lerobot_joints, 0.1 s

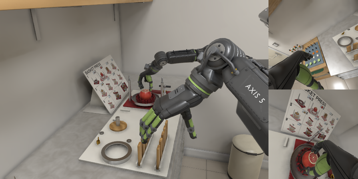R joints 90 78 -89 97 58 -72 63, 501 -500 134, 0 0 -100, 78 -62 -1, 53, tips 15 11 125, 24 79 125, 6 79 126, -10 41 66, -21 39 60. L joints 111 65 -73 124 86 -96 58, 404 247 318, 0 -1 -100, -100 -1 0, 96, tips 15 12 123, 21 -106 124, 4 -106 125, -13 -107 122, -28 -104 102. Torso joints 431. Base. Camera 436 693 626, 10 -92 -39, -99 -10 -4
{"right_j1.pos": 89.7, "right_j2.pos": 77.9, "right_j3.pos": -89.5, "right_j4.pos": 97.5, "right_j5.pos": 57.6, "right_j6.pos": -71.8, "right_j7.pos": 63.5, "right_grip.pos": 55, "right_thumb_x.pos": 14.8, "right_thumb_y.pos": 11.3, "right_thumb_z.pos": 124.8, "right_index_x.pos": 23.8, "right_index_y.pos": 78.7, "right_index_z.pos": 125.4, "right_middle_x.pos": 6.2, "right_middle_y.pos": 79.5, "right_middle_z.pos": 125.5, "right_ring_x.pos": -9.7, "right_ring_y.pos": 40.6, "right_ring_z.pos": 65.9, "right_little_x.pos": -21.1, "right_little_y.pos": 39.1, "right_little_z.pos": 59.5, "left_j1.pos": 110.7, "left_j2.pos": 65.3, "left_j3.pos": -72.7, "left_j4.pos": 124.4, "left_j5.pos": 85.9, "left_j6.pos": -95.8, "left_j7.pos": 58.5, "left_grip.pos": 100, "left_thumb_x.pos": 15.1, "left_thumb_y.pos": 12.0, "left_thumb_z.pos": 123.1, "left_index_x.pos": 21.1, "left_index_y.pos": -105.6, "left_index_z.pos": 124.2, "left_middle_x.pos": 4.0, "left_middle_y.pos": -106.2, "left_middle_z.pos": 125.3, "left_ring_x.pos": -12.5, "left_ring_y.pos": -106.9, "left_ring_z.pos": 121.5, "left_little_x.pos": -28.1, "left_little_y.pos": -104.4, "left_little_z.pos": 102.2, "t1.pos": 431.1, "forward.pos": 0.0, "left.pos": 0.0, "turn_left.pos": 0.0}

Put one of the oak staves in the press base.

{"right_j1.pos": 94.0, "right_j2.pos": 76.6, "right_j3.pos": -92.4, "right_j4.pos": 104.8, "right_j5.pos": 57.9, "right_j6.pos": -75.1, "right_j7.pos": 66.9, "right_grip.pos": 36, "right_thumb_x.pos": 14.8, "right_thumb_y.pos": 20.3, "right_thumb_z.pos": 124.8, "right_index_x.pos": 23.8, "right_index_y.pos": 66.7, "right_index_z.pos": 125.4, "right_middle_x.pos": 6.2, "right_middle_y.pos": 67.5, "right_middle_z.pos": 125.5, "right_ring_x.pos": -9.7, "right_ring_y.pos": 40.6, "right_ring_z.pos": 65.9, "right_little_x.pos": -21.5, "right_little_y.pos": 38.7, "right_little_z.pos": 60.0, "left_j1.pos": 110.9, "left_j2.pos": 65.3, "left_j3.pos": -72.9, "left_j4.pos": 124.3, "left_j5.pos": 86.0, "left_j6.pos": -95.8, "left_j7.pos": 58.5, "left_grip.pos": 100, "left_thumb_x.pos": 15.1, "left_thumb_y.pos": 12.0, "left_thumb_z.pos": 123.1, "left_index_x.pos": 21.1, "left_index_y.pos": -105.6, "left_index_z.pos": 124.2, "left_middle_x.pos": 4.0, "left_middle_y.pos": -106.2, "left_middle_z.pos": 125.3, "left_ring_x.pos": -12.5, "left_ring_y.pos": -106.9, "left_ring_z.pos": 121.5, "left_little_x.pos": -28.1, "left_little_y.pos": -104.4, "left_little_z.pos": 102.2, "t1.pos": 430.7, "forward.pos": 0.0, "left.pos": 0.0, "turn_left.pos": 0.0}
